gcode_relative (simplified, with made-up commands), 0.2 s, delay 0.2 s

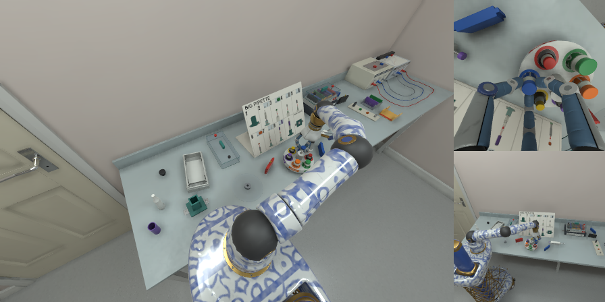R 300 -549 881, 0 -1 -100, -5 100 -1, 25, tips 0 -21 147, 17 10 146, -18 10 146. Base. Camera 5 112 1596, 53 -32 -78, -52 -86 0

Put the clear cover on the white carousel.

G91 G1 X0.0 Y-0.1 Z5.7 A0.0 B0.0 C0.0 S36.4
